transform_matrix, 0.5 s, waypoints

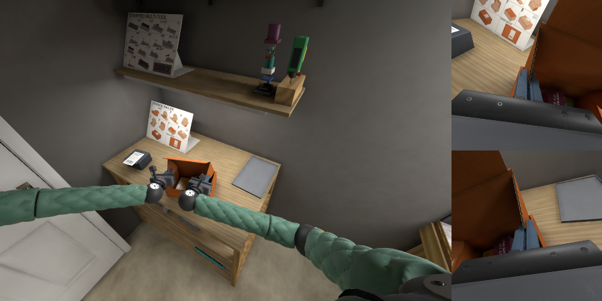R 735 -9 151, 84 -43 -34, -47 -88 -7, 2. L 812 192 152, 92 -21 -34, -20 -98 6, 2. Base. Camera 147 -10 852, 74 -12 -66, -16 -99 0
right matrix: 0.271 -0.474 0.838 0.735 -0.218 -0.878 -0.427 -0.009 0.938 -0.067 -0.341 0.151; gripper: 0.002
left matrix: 0.346 -0.202 0.916 0.812 -0.012 -0.977 -0.211 0.192 0.938 0.062 -0.341 0.152; gripper: 0.002
base: 0.000 0.000 0.000

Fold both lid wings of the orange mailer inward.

right matrix: 0.008 -0.449 0.893 0.721 -0.114 -0.888 -0.446 -0.004 0.993 -0.099 -0.058 0.120; gripper: 0.000
left matrix: 0.078 -0.225 0.971 0.798 0.081 -0.970 -0.231 0.197 0.994 0.096 -0.057 0.118; gripper: 0.000
